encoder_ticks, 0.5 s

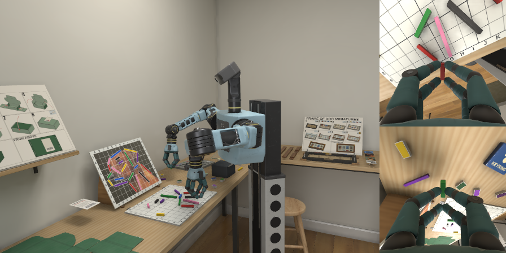R joints 58 105 -73 129 -82 61 46, 340 -351 94, 12 26 -96, -91 42 0, 4, tips 19 -10 131, 19 11 131, -19 6 130, -19 -6 130. L joints 96 35 -111 137 -100 74 -55, 274 78 70, 0 0 -100, -93 -37 0, 5, tips 18 10 130, 19 -11 131, -19 -11 131, -19 10 131. Torso joints 655. Base. Camera 530 1320 585, -18 -97 -15, -98 19 -4
2706,3240,1214,3517,1120,2745,2574,4,19,-10,131,19,11,131,-19,6,130,-19,-6,130,3139,2441,784,3609,909,2892,1422,5,18,10,130,19,-11,131,-19,-11,131,-19,10,131,655,0,0,2048

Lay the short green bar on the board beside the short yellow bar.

2724,2858,1262,3521,925,2879,2925,0,19,-4,129,19,1,128,-19,0,127,-19,-1,127,3138,2442,784,3609,908,2891,1422,0,18,7,129,19,-6,128,-19,-6,128,-19,5,128,655,0,0,2048
